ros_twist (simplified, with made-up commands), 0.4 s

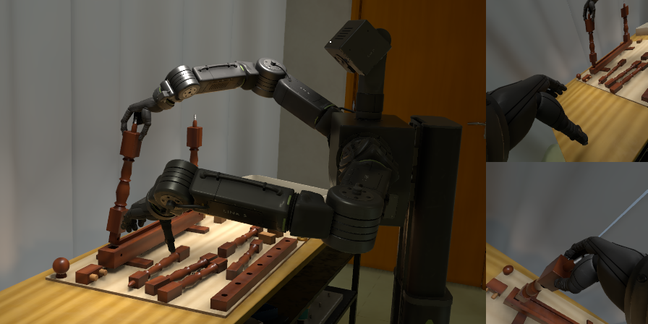R 659 -165 387, 24 6 -97, 92 -32 21, 33, tips 12 15 104, 20 61 106, 5 61 106, -9 36 47, -18 35 43. L 493 362 275, -1 -40 -92, -77 58 -25, 81, tips 13 10 103, 18 -89 104, 3 -90 105, -11 -90 102, -24 -88 86. Base. Camera 261 1556 658, 6 -98 -19, -100 -6 4

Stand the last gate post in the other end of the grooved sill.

right_twist: {linear: {x: 0.002, y: -0.002, z: 0.001}, angular: {x: 0.12, y: -0.04, z: 0.02}}
right_gripper: {position: 0.019}
right_thumb: {thumb_x: 0.000, thumb_y: 0.000, thumb_z: 0.000}
right_index: {index_x: 0.000, index_y: 0.000, index_z: 0.000}
right_middle: {middle_x: 0.000, middle_y: 0.000, middle_z: 0.000}
right_ring: {ring_x: 0.000, ring_y: 0.000, ring_z: 0.000}
right_little: {little_x: 0.000, little_y: 0.000, little_z: 0.000}
left_twist: {linear: {x: 0.000, y: -0.001, z: 0.000}, angular: {x: 0.00, y: 0.00, z: 0.00}}
left_gripper: {position: 0.081}
left_thumb: {thumb_x: 0.000, thumb_y: 0.000, thumb_z: 0.000}
left_index: {index_x: 0.000, index_y: 0.000, index_z: 0.000}
left_middle: {middle_x: 0.000, middle_y: 0.000, middle_z: 0.000}
left_ring: {ring_x: 0.000, ring_y: 0.000, ring_z: 0.000}
left_little: {little_x: 0.000, little_y: 0.000, little_z: 0.000}
cmd_vel: {linear: {x: 0.000, y: 0.000}, angular: {z: 0.000}}
